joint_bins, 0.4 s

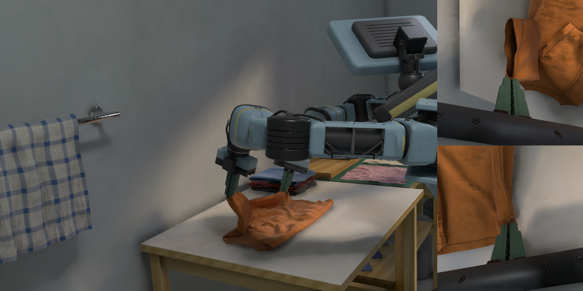R joints 122 42 -97 106 76 -65 -23, 563 -153 805, 28 20 -94, 96 -3 28, 2. L joints 131 34 -96 90 84 -76 -44, 627 164 884, 29 -5 -96, -94 19 -30, 2. Torso joints 318. Base. Camera 56 1443 1280, 42 -89 -18, -91 -41 -7

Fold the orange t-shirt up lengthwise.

128 128 128 127 129 128 127 10 129 116 132 104 136 121 117 9 128 128 128 128
